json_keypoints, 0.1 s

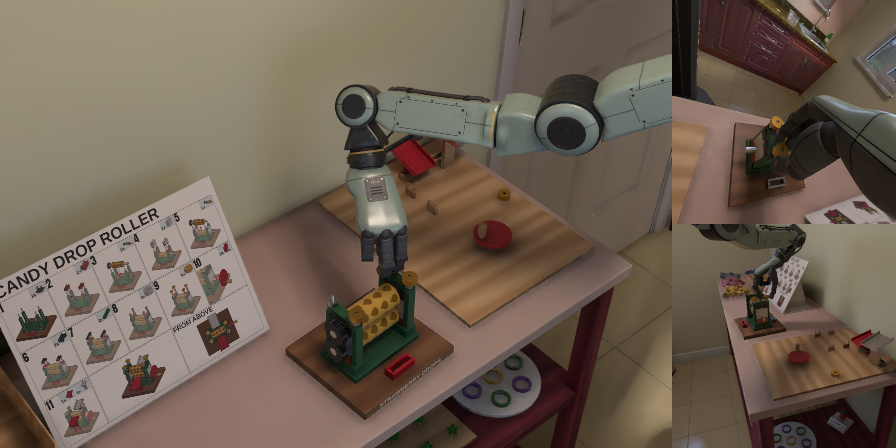R 598 317 171, 0 0 -100, -81 59 0, 22, tips 20 36 149, 30 77 150, 8 76 150, -13 49 79. Base. Camera -197 1321 1358, 51 -56 -66, -74 -67 0
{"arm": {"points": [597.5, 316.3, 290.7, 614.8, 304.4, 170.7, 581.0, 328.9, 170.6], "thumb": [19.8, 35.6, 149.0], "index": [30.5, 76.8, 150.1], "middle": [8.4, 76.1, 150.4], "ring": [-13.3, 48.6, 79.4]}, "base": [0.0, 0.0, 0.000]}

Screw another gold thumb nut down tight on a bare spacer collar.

{"arm": {"points": [597.0, 316.9, 291.0, 608.6, 310.0, 171.1, 587.1, 323.4, 171.0], "thumb": [19.8, 42.9, 147.6], "index": [30.5, 72.6, 149.6], "middle": [7.9, 72.1, 149.4], "ring": [-13.2, 48.6, 79.5]}}
